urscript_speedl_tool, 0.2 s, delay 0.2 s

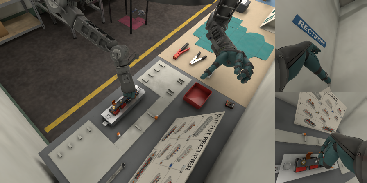R -23 700 477, -1 100 -1, 31 -1 -95, 3, tips 18 34 106, 18 57 108, 7 45 63, -10 43 56. L 251 361 324, -67 15 -73, -41 75 53, 96, tips 15 12 123, 21 -106 124, 4 -106 125, -13 -107 122. Base. Camera 805, 2 81 58, 100 -3 0

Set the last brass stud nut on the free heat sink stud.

speedl(in_tool([-0.004, -0.011, 0.044, 0.00, 0.00, 0.00]), a=5) # right
rq_move(255) # right
set_thumb([0.000, 0.000, 0.000]) # right
set_index([0.000, 0.000, 0.000]) # right
set_middle([0.000, 0.000, 0.000]) # right
set_ring([0.000, 0.000, 0.000]) # right
speedl(in_tool([0.000, 0.000, 0.000, 0.00, 0.00, 0.00]), a=5) # left
rq_move(0) # left
set_thumb([0.000, 0.000, 0.000]) # left
set_index([0.000, 0.000, 0.000]) # left
set_middle([0.000, 0.000, 0.000]) # left
set_ring([0.000, 0.000, 0.000]) # left
set_base([0.000, 0.000, 0.00])
